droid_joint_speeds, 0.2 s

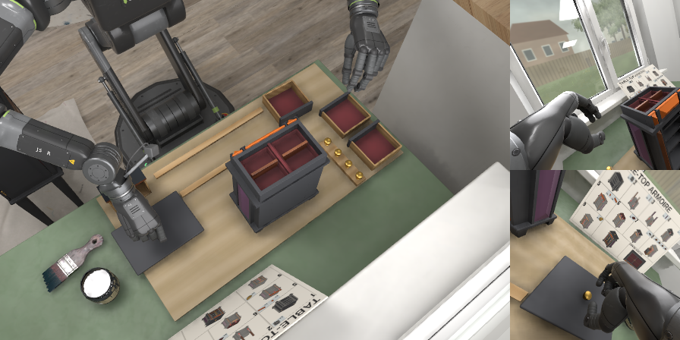R joints 102 58 -118 99 57 -44 60, 550 -310 839, -1 0 -100, 100 1 -1, 18, tips 17 24 106, 17 70 107, 6 44 74, -10 40 66, -21 39 60. L joints 104 59 -94 95 98 -22 15, 618 197 1087, 35 -50 -79, -80 28 -53, 24, tips 15 -27 124, 24 -66 126, 6 -67 126, -9 -40 66, -21 -39 60. Torso joints 255. Base. Camera 967 -325 1887, -34 26 -90, 59 81 1

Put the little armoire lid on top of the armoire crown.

[-0.21, -0.07, 0.01, -0.10, -0.19, 0.12, 0.14, 0.81, 0.000, 0.000, 0.000, 0.000, 0.000, 0.000, 0.000, 0.000, 0.000, 0.000, 0.000, 0.000, 0.000, 0.000, 0.000, 0.00, 0.00, 0.00, 0.00, 0.00, 0.00, 0.00, 0.74, 0.000, 0.000, 0.000, 0.000, 0.000, 0.000, 0.000, 0.000, 0.000, 0.000, 0.000, 0.000, 0.000, 0.000, 0.000, 0.000, 0.000, 0.000, 0.00]
